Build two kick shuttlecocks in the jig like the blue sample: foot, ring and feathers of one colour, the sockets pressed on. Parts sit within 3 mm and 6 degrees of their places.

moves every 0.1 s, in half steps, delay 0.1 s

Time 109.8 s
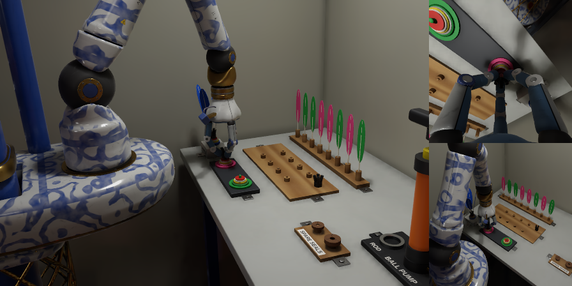C521 R500604517499600498453501588011t500488645i512508645m488507646e473472484

R499520502500500500500i484489490m519489488
R500520500
R500516500
hold
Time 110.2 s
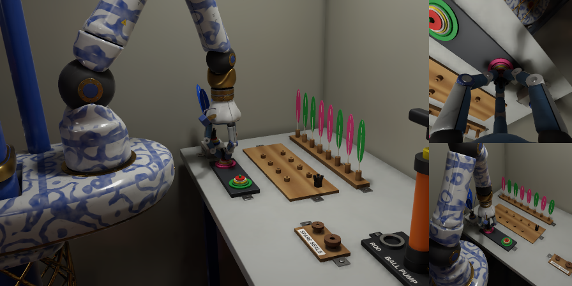C521 R500605517499600498453501588011t500487645i512507645m488506646e474473485

R500510500
R500504500
R500504500
hold
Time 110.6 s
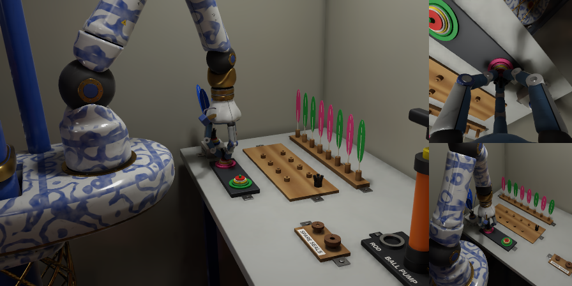C521 R500604517499600498453501588011t500487645i512507645m488506646e473472485

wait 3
Rt500507497i491496496m510495495
Rt500499500i499500500m501500500
Ri501500500m499500500
Rt500498500i501501500m499501500
Rt500498500i502501500m499501500
Rt500498500i502501500m498501500
Rt500493500i507504501m493505500
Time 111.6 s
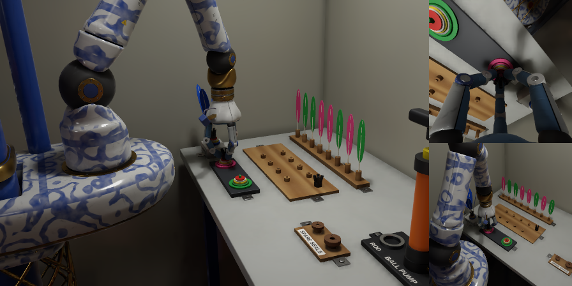C521 R500605517499600498453501588016t500484646i514507645m485507647e474473485

Rt500493500i508505501
Rm495504500
Rt500498501i502502501
R500496500i499500501
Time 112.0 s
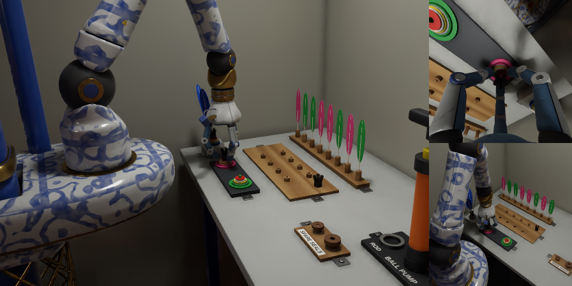C521 R500605517499600498453501588031t500477646i522512646m479511647e474473485

R500488500
R500476500
R498462499
R498458499
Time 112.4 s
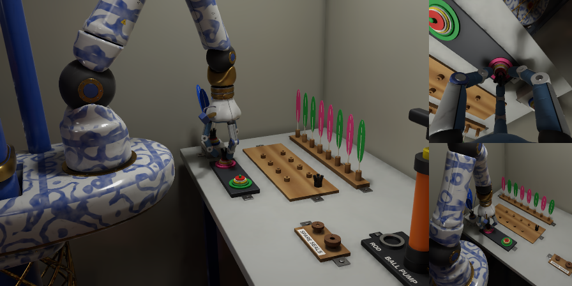C521 R500602517499600498453501588032t500477647i521512647m479512647e472471484

R500468500
R502482501
R500490500
hold
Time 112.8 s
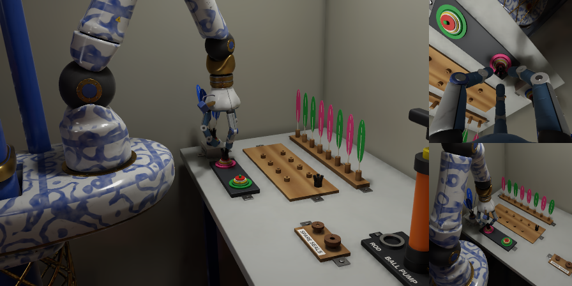C521 R500596517499600498453501588031t500477647i521512647m479512647e468468481

R500498500
hold
hold
hold
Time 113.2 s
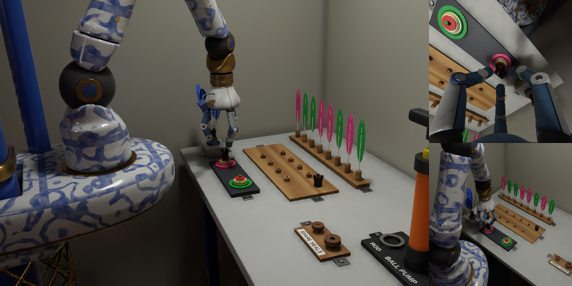C521 R500595517499600498453501588031t500477647i521512647m479512647e467468480

hold
R507500494500504500500
R517500489500510500500
R532500478500518500500
R546500468500526500500
R558500460501534498500
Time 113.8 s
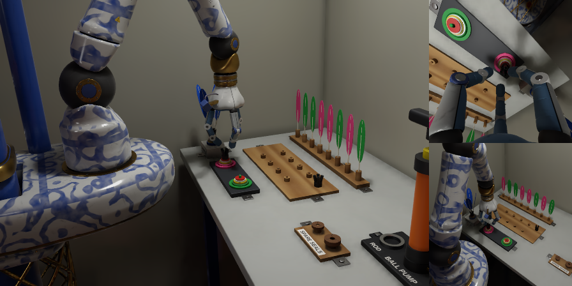C521 R503595515499600498459501591031t500477647i521512647m479512647e469468480

R561500457501536498500
R564500456501536498500
R563500458500536500500
R563500458500536500500
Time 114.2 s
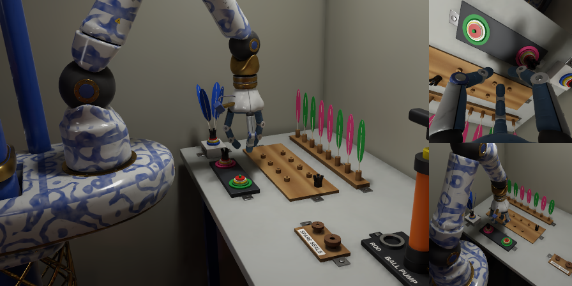C521 R516595506499600499483501599031t500477647i521512647m479512647e473470477

R564500456499536497500
R564498456499536497500
R564498456501538498500
R563500458501538498500
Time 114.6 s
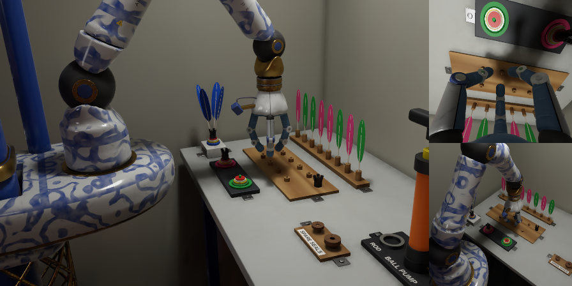C521 R529595497499600499510501600031t500477647i521512647m479512647e479474474

R564500456501536498500
R566500456499536497500
R563500458499536497500
R558500460501534498500
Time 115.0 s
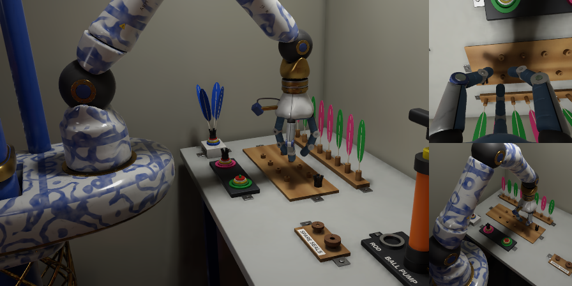C521 R543595488499600500536501593031t500477647i521512647m479512647e485478472

R552500464500530500500
R535506475500520500500
R519512488501510498500
R506510496
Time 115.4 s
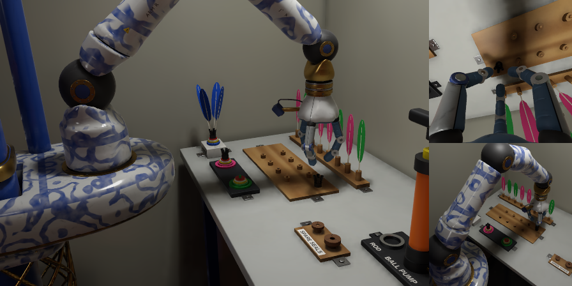C521 R554596481499600500555501584031t500477647i521512647m479512647e491483470

R503504499
R500502500498500499500
R500500500
hold
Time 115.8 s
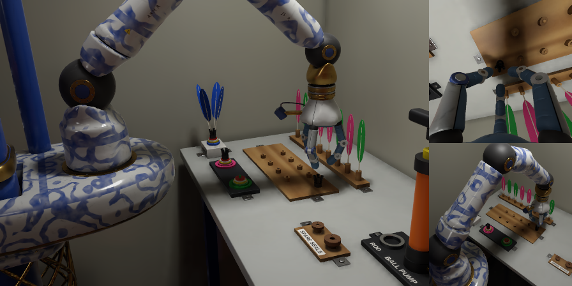C521 R555597480500600500556500583031t500477647i521512647m479512647e492484470

hold
hold
R500508500500504500500
R499516497500508500500
R499528497500510500500
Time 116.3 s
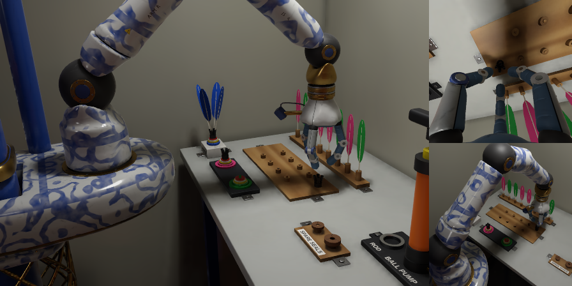C521 R555598480500600499557500582031t500477647i521512647m479512647e492484470

R498538499500510500500
R498540499500508500500
R498536499
R500528500
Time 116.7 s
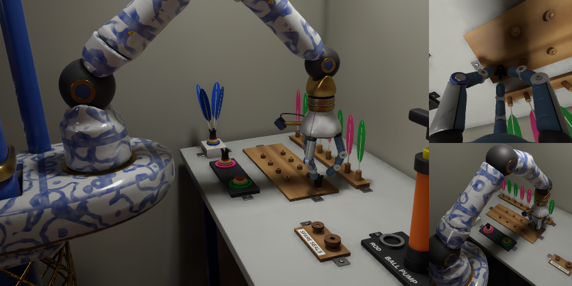C521 R555605480500600499562501578031t500477647i521512647m479512647e495487471

R500520500
R500512500
hold
hold
